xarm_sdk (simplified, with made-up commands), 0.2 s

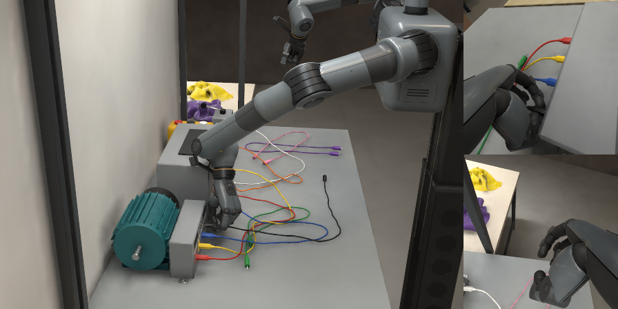R 407 -473 292, 37 5 -93, -29 -94 -17, 10, tips 17 28 107, 26 65 109, 6 44 75, -13 40 66. L 572 307 37, 37 8 -93, 67 -72 21, 0, tips 10 -38 105, 25 -55 108, 6 -45 63, -14 -43 56. Base. Camera 389 1640 847, 9 -91 -40, -99 -11 1
right.set_servo_cartesian([407.4, -473.3, 292.2, -169.6, -19.3, -20.7])
right.set_gripper_position(85)
right.move_thumb(17.3, 28.1, 107.5)
right.move_index(25.6, 64.9, 108.7)
right.move_middle(5.6, 43.6, 75.0)
right.move_ring(-13.1, 40.5, 66.3)
left.set_servo_cartesian([571.8, 306.5, 36.8, 167.5, -18.2, 47.0])
left.set_gripper_position(0)
left.move_thumb(10.1, -38.2, 104.8)
left.move_index(24.6, -54.7, 108.4)
left.move_middle(5.6, -44.8, 63.4)
left.move_ring(-13.6, -43.3, 56.2)
base.move(0.0, 0.0, 0.0)

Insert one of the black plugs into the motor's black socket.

right.set_servo_cartesian([408.4, -473.1, 291.9, -169.6, -19.2, -20.7])
right.set_gripper_position(87)
right.move_thumb(17.7, 27.8, 107.5)
right.move_index(25.3, 64.9, 108.7)
right.move_middle(5.6, 43.6, 74.4)
right.move_ring(-13.3, 40.4, 66.0)
left.set_servo_cartesian([582.0, 305.5, 36.7, 167.0, -18.4, 47.3])
left.move_thumb(21.0, -57.7, 92.9)
left.move_index(22.7, -33.1, 92.4)
left.move_middle(5.6, -44.7, 63.5)
left.move_ring(-13.6, -43.3, 56.3)
